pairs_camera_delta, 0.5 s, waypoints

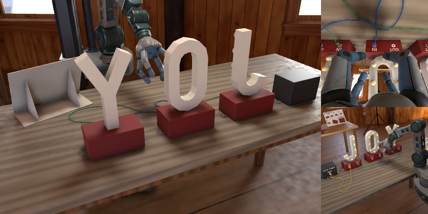R -14 -125 1154, 30 92 -24, 83 -38 -40, 67, tips 0 -43 158, 43 0 158, 0 43 157, -43 0 158. Base. Camera 599, -3 -88 -47

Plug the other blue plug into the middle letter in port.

position x=+0 y=-1 z=-1 rotation rx=+0.0 ry=+0.0 rz=+0.0 grip=+1 thumb thumb_x=+0 thumb_y=+0 thumb_z=+0 index index_x=+0 index_y=+0 index_z=+0 middle middle_x=+0 middle_y=+0 middle_z=+0 ring ring_x=+0 ring_y=+0 ring_z=+0 | base forward=+0 left=+0 turn_left=+0.0
